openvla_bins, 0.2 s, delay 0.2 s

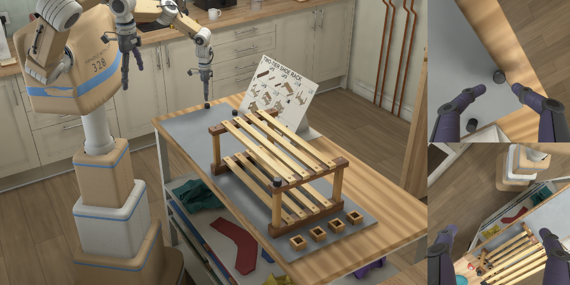R -260 -216 1570, 5 85 53, 21 -53 82, 126, tips 0 -74 146, 0 74 147. L -36 -234 2418, 5 85 53, 3 -53 85, 40, tips 0 28 146, 0 -28 147. Base. Camera 1161, -5 -85 -53

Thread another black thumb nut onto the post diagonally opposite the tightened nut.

128 128 128 128 128 128 255 128 128 128 128 128 128 128 139 135 128 128 128 81 128 128 128 128 128 128 128 128 128
